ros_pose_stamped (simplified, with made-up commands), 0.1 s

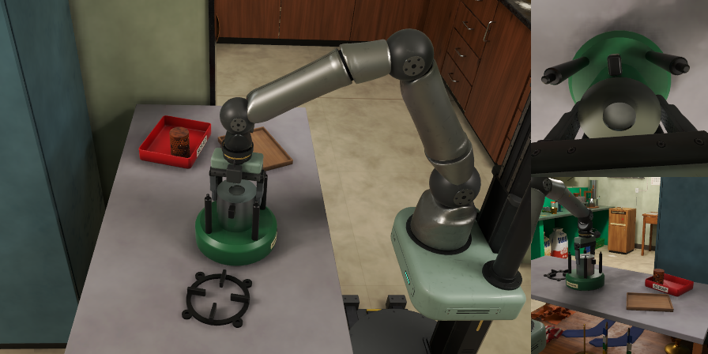R 560 16 932, 0 0 -100, -98 20 0, 93. Base. Camera 575 994 1753, -6 -79 -61, -100 5 5
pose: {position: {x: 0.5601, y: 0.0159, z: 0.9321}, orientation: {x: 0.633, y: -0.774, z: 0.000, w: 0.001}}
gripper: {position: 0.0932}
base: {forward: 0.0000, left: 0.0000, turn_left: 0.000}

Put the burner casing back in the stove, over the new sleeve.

pose: {position: {x: 0.5602, y: 0.0159, z: 0.9311}, orientation: {x: 0.633, y: -0.774, z: 0.000, w: 0.002}}
gripper: {position: 0.1100}
base: {forward: 0.0000, left: 0.0001, turn_left: 0.000}
